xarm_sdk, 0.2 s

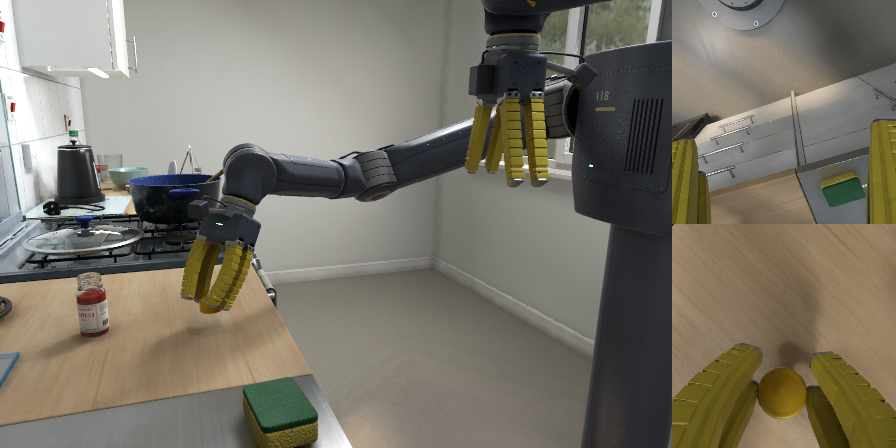R 816 -103 949, 37 34 -87, 68 -73 0, 35. L 428 128 1172, 0 0 -100, 18 98 0, 110. Camera 814 691 1255, -26 -94 -22, -96 27 1
right.set_servo_cartesian([816.5, -103.0, 948.7, 179.9, -29.9, 42.9])
right.set_gripper_position(269)
left.set_servo_cartesian([427.9, 128.0, 1172.0, -179.9, -0.1, 169.6])
left.set_gripper_position(849)

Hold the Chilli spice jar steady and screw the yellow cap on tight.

right.set_servo_cartesian([788.8, -50.8, 949.2, 180.3, -30.3, 50.4])
right.set_gripper_position(197)
